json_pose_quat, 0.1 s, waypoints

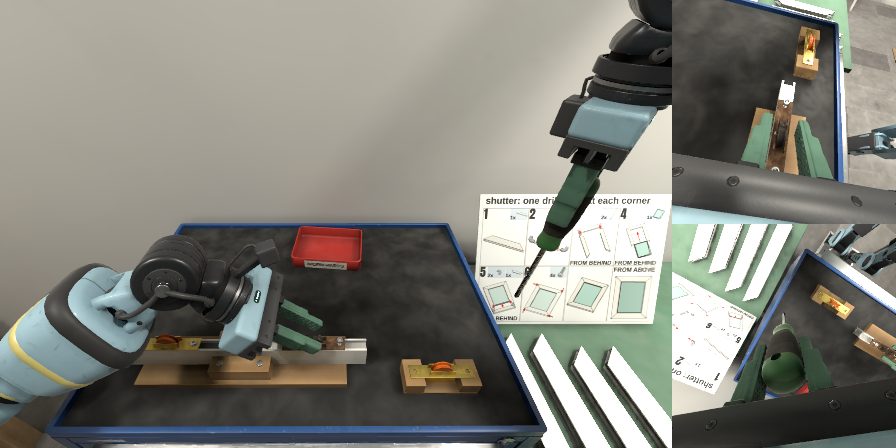R 408 -266 281, -1 -1 -100, -69 73 0, 33. L 371 36 81, 1 -76 -65, -100 0 -2, 26. Base. Head 0 38. Camera 121 0 479, 79 0 -61, 0 -100 0
{"right": {"position": [0.408, -0.266, 0.281], "rotation": [0.004, 0.369, -0.929, 0.002], "gripper": 0.033}, "left": {"position": [0.371, 0.036, 0.081], "rotation": [0.290, 0.640, -0.646, 0.300], "gripper": 0.026}, "base": [0.000, 0.000, 0.000], "head": [0.001, 0.661]}

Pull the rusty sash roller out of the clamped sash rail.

{"right": {"position": [0.408, -0.266, 0.282], "gripper": 0.001}, "left": {"position": [0.370, 0.036, 0.074], "rotation": [0.292, 0.639, -0.644, 0.303]}, "head": [-0.005, 0.669]}
